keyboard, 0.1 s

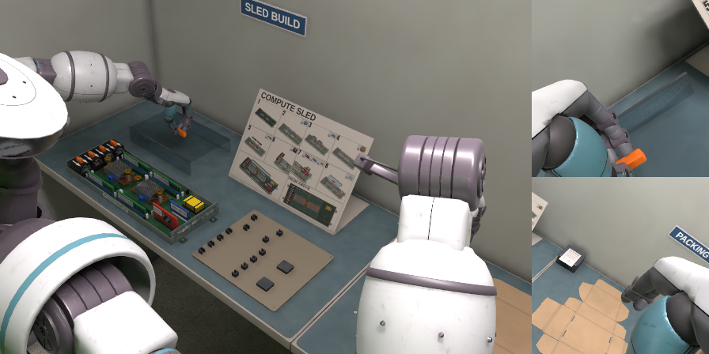R 266 601 615, 0 100 0, 67 0 75, 119, tips 21 -14 152, 30 130 154, 6 130 155. L -262 1031 1617, 1 100 3, -66 3 -75, 6, tips 22 -45 153, 34 -71 154, 11 -71 155. Base. Camera 1133, 1 60 80, 100 -2 0

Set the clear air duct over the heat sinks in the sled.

L> a1 r6 s2 x6
